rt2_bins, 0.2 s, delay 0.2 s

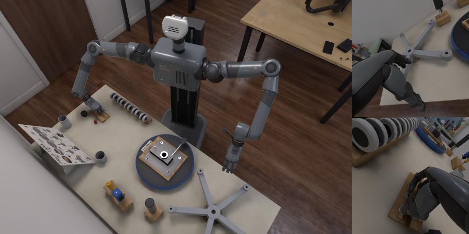R 261 -553 19, 0 0 -100, 33 94 0, 4, tips 18 31 107, 25 58 108, 6 44 66, -13 41 59. L 420 427 201, -1 0 -100, -100 0 1, 96, tips 17 13 122, 29 -106 123, 6 -107 125, -18 -107 121. Base. Camera 1021 329 1516, -50 -18 -84, -33 94 -1

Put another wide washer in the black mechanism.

0 135 142 142 128 128 128 255 128 128 128 128 128 128 128 128 128 128 128 128 128 128 128 128 128 128 0 128 128 128 128 128 128 128 128 128 128 128 128 128 128 128
